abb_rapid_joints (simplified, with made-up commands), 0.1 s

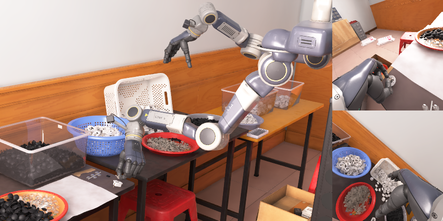R joints 4 89 -62 74 46 -99 57, 577 25 364, 0 0 -100, 100 0 0, 96, tips 15 -12 123, 21 106 124, 4 106 125, -13 107 122, -28 104 102. L joints 27 39 -26 52 -24 -106 146, 479 467 28, 18 35 -92, 87 -50 -1, 1, tips 17 -34 106, 19 -56 108, 6 -44 67, -10 -42 60, -21 -40 54. Torso joints 510. Camera -501 1616 717, 55 -79 -28, -81 -59 7
T_ROB_R: MoveAbsJ [3.5,89.3,-62.3,73.8,46.4,-98.7,57.1], v10, fine, tool0;
T_ROB_R: g_MoveTo 96.0;
T_ROB_R: Set_thumb [14.9,-12.0,123.1];
T_ROB_R: Set_index [21.1,105.6,124.2];
T_ROB_R: Set_middle [3.9,106.3,125.3];
T_ROB_R: Set_ring [-12.6,106.7,121.6];
T_ROB_R: Set_little [-28.2,104.4,102.2];
T_ROB_L: MoveAbsJ [26.7,38.5,-25.6,52.1,-24.4,-105.8,145.8], v10, fine, tool0;
T_ROB_L: g_MoveTo 0.9;
T_ROB_L: Set_thumb [17.1,-34.2,106.2];
T_ROB_L: Set_index [18.9,-56.0,108.0];
T_ROB_L: Set_middle [6.5,-44.3,67.5];
T_ROB_L: Set_ring [-10.1,-41.6,60.1];
T_ROB_L: Set_little [-21.2,-40.3,54.5];
Set_torso [510.0];

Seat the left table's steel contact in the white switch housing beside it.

T_ROB_L: MoveAbsJ [24.2,42.0,-22.8,44.9,-23.4,-106.9,152.8], v300, fine, tool0;
T_ROB_L: g_MoveTo 0.0;
T_ROB_L: Set_thumb [17.3,-35.9,105.4];
T_ROB_L: Set_index [19.2,-52.3,106.0];
T_ROB_L: Set_middle [6.5,-44.4,67.2];
T_ROB_L: Set_ring [-10.2,-41.7,60.2];
T_ROB_L: Set_little [-21.2,-40.2,53.9];
